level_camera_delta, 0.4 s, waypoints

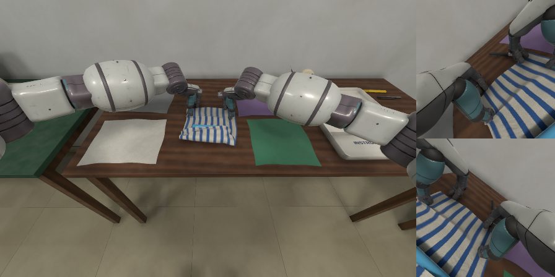R 101 503 623, -2 100 3, -13 -4 99, 51, tips 20 23 153, 30 94 154, 6 94 154. L -73 503 646, 0 100 2, -26 2 -97, 55, tips 21 -19 153, 30 -94 155, 5 -95 155. Base. Head 0 49. Camera 1324, 0 75 66, 100 0 0

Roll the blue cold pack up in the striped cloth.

R502508500501500501491t502509499i500494499m500497500 L500510500500500500492t501492500i500506499m500504499 B500500500 E500500
